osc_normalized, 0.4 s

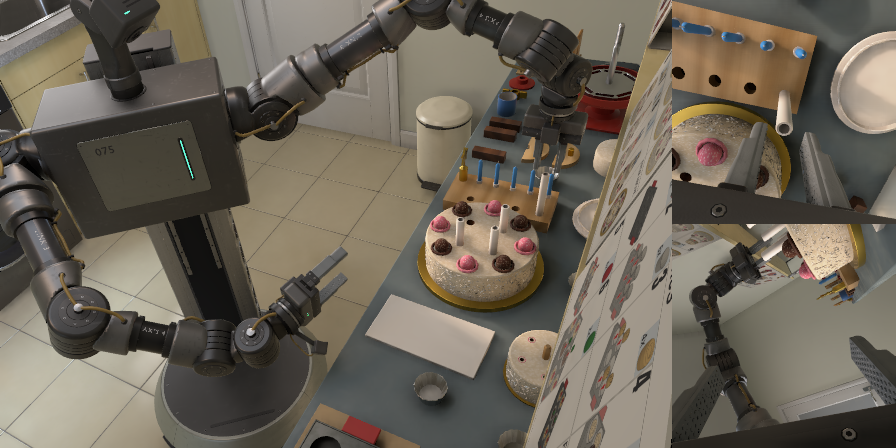R 364 321 961, -48 86 18, -36 -1 -93, 110. L 257 794 1008, 0 -1 -100, 65 76 0, 30. Base. Camera 1135 226 1758, -74 10 -66, 22 97 -10

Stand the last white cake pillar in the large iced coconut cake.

[0.000, 0.000, 0.000, 0.000, 0.000, 0.000, -1.00, -0.003, 0.004, -0.008, 0.000, 0.000, 0.000, 0.45, 0.000, 0.000, 0.000]
